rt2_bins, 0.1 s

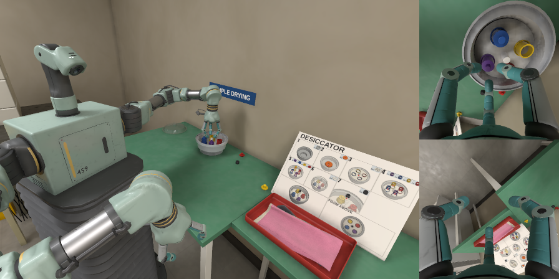R 489 -30 135, -1 39 -92, 0 92 39, 80, tips 0 -48 147, 41 24 147, -42 24 147. L 222 621 124, -3 1 -100, -54 84 2, 32, tips 0 24 147, 21 -12 146, -21 -12 146. Base. Camera 725 -332 616, -42 79 -44, 87 48 3

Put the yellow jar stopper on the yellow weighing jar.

0 128 128 128 128 128 128 111 128 128 128 128 128 128 128 128 128 140 123 128 128 128 122 197 128 128 128 128 128 128 128 128 128 128 128 128
